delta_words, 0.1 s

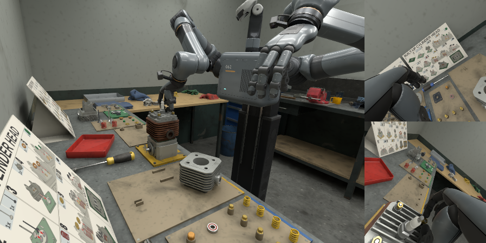R -57 203 804, 0 100 1, -47 -1 88, 4, tips 18 32 106, 25 60 107, 6 44 75, -13 40 67. L 199 53 443, 0 100 0, 77 0 64, 96, tips 17 13 122, 29 -106 123, 6 -107 125, -18 -107 121. Base. Camera 379, 1 29 96, 100 -4 0

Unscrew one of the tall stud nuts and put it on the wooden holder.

R up 1 cw 2 open 1t500499501i500500501m500500499r500500499 L right 0t500500500i500500500m500500500r500500500
